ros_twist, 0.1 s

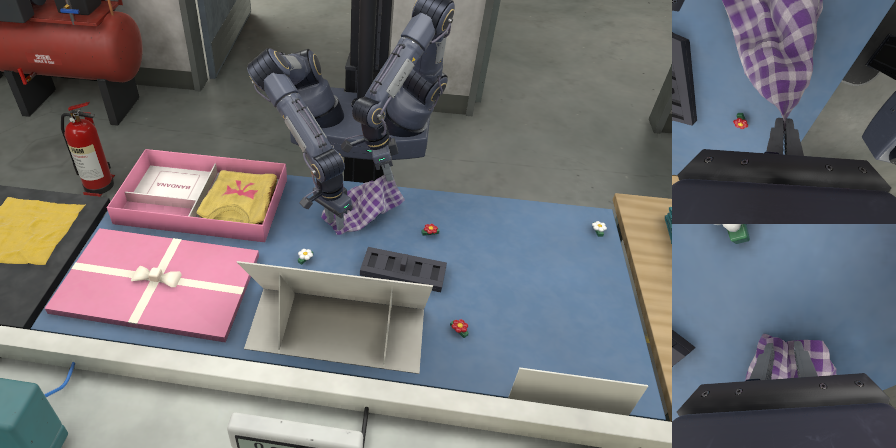R 526 -4 20, -10 8 -99, -58 -82 0, 28. L 418 133 127, -6 29 -95, -98 -22 -1, 2. Base. Camera 1776 214 1213, -72 -12 -69, -17 98 0

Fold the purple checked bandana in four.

right_twist: {linear: {x: 0.000, y: 0.000, z: -0.016}, angular: {x: 0.00, y: 0.00, z: 0.00}}
right_gripper: {position: 0.028}
left_twist: {linear: {x: 0.000, y: 0.000, z: 0.000}, angular: {x: 0.00, y: 0.00, z: 0.00}}
left_gripper: {position: 0.000}
cmd_vel: {linear: {x: 0.000, y: 0.000}, angular: {z: 0.00}}
